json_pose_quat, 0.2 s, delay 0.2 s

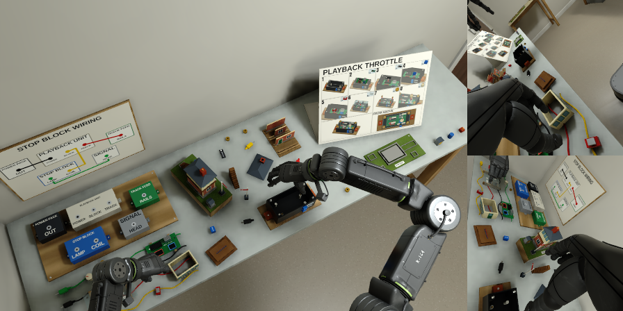R 470 -296 1113, 1 0 -100, 82 57 0, 81, tips 13 -10 103, 18 89 104, 3 90 105, -11 90 102, -24 88 86. L 537 137 966, 0 -1 -100, 19 98 -1, 22, tips 12 -15 105, 13 -63 105, 5 -36 63, -8 -34 56, -18 -33 50. Base. Camera 167 175 2256, 37 -32 -87, -63 -78 2
{"right": {"position": [0.470, -0.296, 1.113], "rotation": [0.003, 0.461, 0.887, 0.000], "gripper": 0.081, "thumb": [0.013, -0.010, 0.103], "index": [0.018, 0.089, 0.104], "middle": [0.003, 0.090, 0.105], "ring": [-0.011, 0.090, 0.102], "little": [-0.024, 0.088, 0.086]}, "left": {"position": [0.537, 0.137, 0.966], "rotation": [0.000, 0.095, 0.995, -0.004], "gripper": 0.022, "thumb": [0.012, -0.015, 0.105], "index": [0.013, -0.063, 0.105], "middle": [0.005, -0.036, 0.063], "ring": [-0.008, -0.034, 0.056], "little": [-0.018, -0.033, 0.050]}, "base": [0.000, 0.000, 0.000]}

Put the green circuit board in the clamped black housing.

{"right": {"position": [0.474, -0.301, 1.110], "rotation": [0.000, 0.461, 0.887, 0.001]}, "left": {"position": [0.541, 0.132, 0.965], "rotation": [-0.002, 0.096, 0.995, -0.002], "thumb": [0.012, -0.016, 0.105], "middle": [0.006, -0.036, 0.063], "little": [-0.017, -0.033, 0.050]}, "base": [0.084, -0.054, 0.000]}
